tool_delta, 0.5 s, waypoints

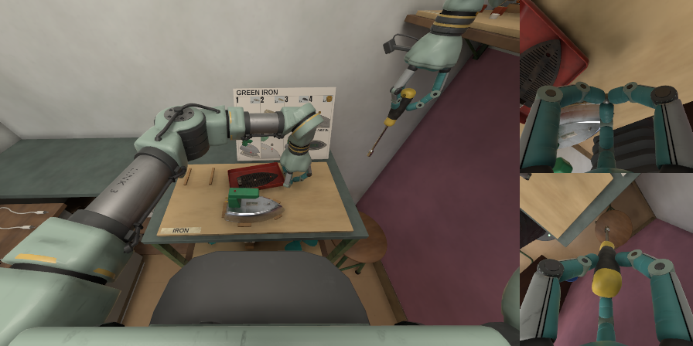R 383 224 454, 0 100 0, 94 0 34, 25, tips 0 -19 145, 19 10 145, -19 10 146. L 110 476 387, 0 100 1, 100 0 1, 6, tips 0 11 132, 10 -5 132, -10 -5 132. Base. Camera 560, 0 75 67, 100 0 0

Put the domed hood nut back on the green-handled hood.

R500499499500500500485t501519490i463484472m535486476 L427420494500499503494t500498498i497502497m504501498 B500500500
